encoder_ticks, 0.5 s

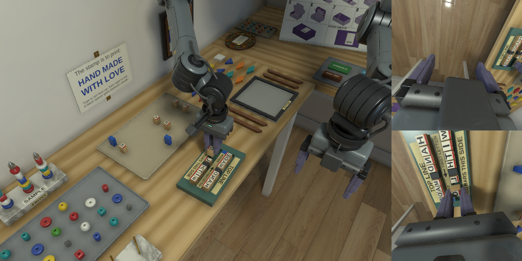R joints 12 18 -55 82 -53 -65 -80, 290 -64 73, 0 0 -100, 8 -100 0, 19. L joints -15 -9 12 115 -35 -100 20, 330 240 216, 0 0 -100, 0 -100 0, 94. Torso joints 771. Base. Camera 778 247 725, -56 -43 -71, -60 80 -1
2181,2253,1423,2986,1446,1308,1141,19,1875,1944,2181,3356,1654,913,2281,94,771,0,0,2048

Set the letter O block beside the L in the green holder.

2199,2250,1381,2936,1506,1352,1109,11,1875,1944,2181,3356,1654,913,2281,94,771,0,0,2048
